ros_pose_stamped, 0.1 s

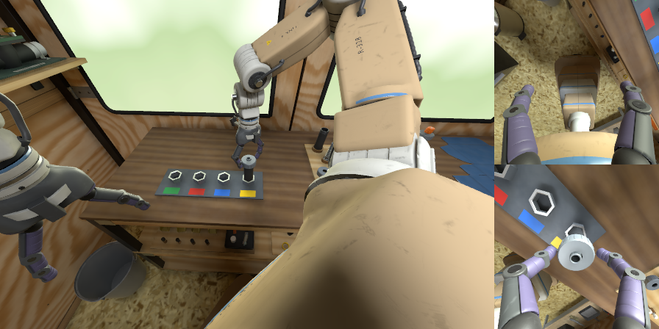R 338 -409 130, 0 0 -100, -23 -97 1, 60, tips 0 -39 146, 0 38 146. L 347 -2 253, 0 0 -100, 0 -100 0, 126, tips 0 75 146, 0 -74 147. Base. Head -52 45. Camera 78 -67 541, 43 -56 -71, -79 -62 0
right_pose: {position: {x: 0.3381, y: -0.4091, z: 0.1298}, orientation: {x: 0.994, y: -0.114, z: -0.002, w: 0.003}}
right_gripper: {position: 0.0603}
right_thumb: {thumb_x: 0.0000, thumb_y: -0.0389, thumb_z: 0.1460}
right_index: {index_x: 0.0000, index_y: 0.0380, index_z: 0.1464}
left_pose: {position: {x: 0.3468, y: -0.0020, z: 0.2529}, orientation: {x: -1.000, y: 0.000, z: 0.001, w: 0.001}}
left_gripper: {position: 0.1261}
left_thumb: {thumb_x: 0.0000, thumb_y: 0.0746, thumb_z: 0.1460}
left_index: {index_x: 0.0000, index_y: -0.0740, index_z: 0.1466}
base: {forward: 0.0000, left: 0.0000, turn_left: 0.000}
head: {pan: -0.907, tilt: 0.786}

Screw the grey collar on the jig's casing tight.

right_pose: {position: {x: 0.3386, y: -0.4093, z: 0.1292}, orientation: {x: 0.992, y: -0.122, z: -0.002, w: 0.002}}
right_gripper: {position: 0.0540}
right_thumb: {thumb_x: 0.0000, thumb_y: -0.0339, thumb_z: 0.1460}
right_index: {index_x: 0.0000, index_y: 0.0330, index_z: 0.1464}
left_pose: {position: {x: 0.3468, y: -0.0019, z: 0.2529}, orientation: {x: -1.000, y: 0.000, z: 0.001, w: 0.000}}
base: {forward: 0.0002, left: 0.0001, turn_left: 0.000}
